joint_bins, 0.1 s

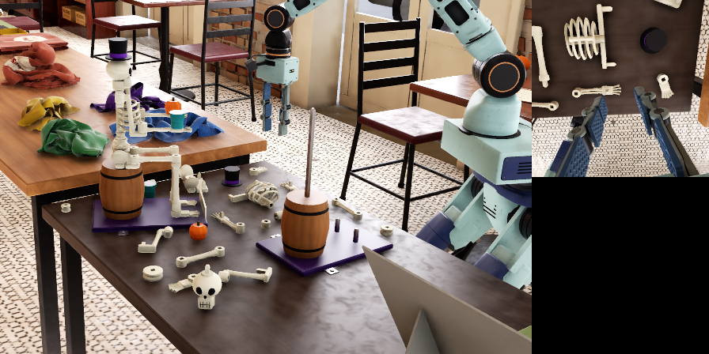R joints 17 36 -13 90 10 55 -66, 514 -237 174, 0 1 -100, 55 -84 -1, 42. Torso joints 308. Base. Camera 1044 1552 741, -26 -90 -36, -96 26 4

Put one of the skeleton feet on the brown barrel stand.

135 140 130 117 127 126 119 78 128 128 128 128
